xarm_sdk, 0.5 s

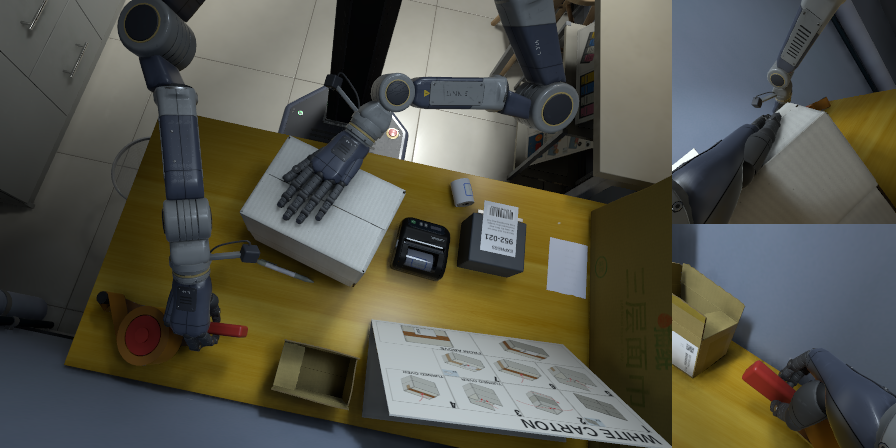R 767 -145 838, 20 13 -97, 98 4 20, 17, tips 16 30 124, 24 61 125, 5 62 126, -10 43 55, -22 42 51. L 477 -19 890, 41 -22 -89, -79 41 -46, 28, tips 49 -106 74, 26 -143 97, 4 -153 102, -18 -145 97, -40 -123 85. Base. Camera 769 33 1645, -30 1 -95, -20 98 7
right.set_servo_cartesian([767.2, -144.5, 838.4, 168.2, -6.9, 94.0])
right.set_gripper_position(148)
right.move_thumb(16.4, 29.5, 124.3)
right.move_index(23.9, 61.0, 125.1)
right.move_middle(4.9, 61.5, 125.9)
right.move_ring(-10.0, 43.1, 55.4)
right.move_little(-21.8, 41.7, 50.6)
left.set_servo_cartesian([476.7, -19.5, 890.1, -152.4, -0.3, -117.7])
left.set_gripper_position(246)
left.move_thumb(49.5, -105.7, 74.3)
left.move_index(26.4, -143.4, 96.7)
left.move_middle(3.7, -153.4, 102.4)
left.move_ring(-18.2, -144.7, 97.4)
left.move_little(-39.9, -122.7, 85.2)
base.move(0.0, 0.0, 0.0)

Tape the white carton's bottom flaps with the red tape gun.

right.set_servo_cartesian([766.4, -182.3, 928.2, 176.6, 8.1, 93.6])
right.set_gripper_position(14)
right.move_thumb(17.4, 62.6, 110.3)
right.move_index(21.3, 44.7, 119.4)
right.move_middle(4.8, 43.9, 116.2)
right.move_ring(-10.1, 43.4, 55.2)
right.move_little(-21.1, 40.9, 51.1)
left.set_servo_cartesian([476.4, -19.0, 880.8, -153.9, 0.1, -117.6])
left.set_gripper_position(231)
left.move_thumb(50.3, -104.6, 75.4)
left.move_index(27.4, -141.3, 99.7)
left.move_middle(4.7, -149.9, 105.2)
left.move_ring(-16.7, -141.7, 101.2)
left.move_little(-39.7, -123.4, 84.8)
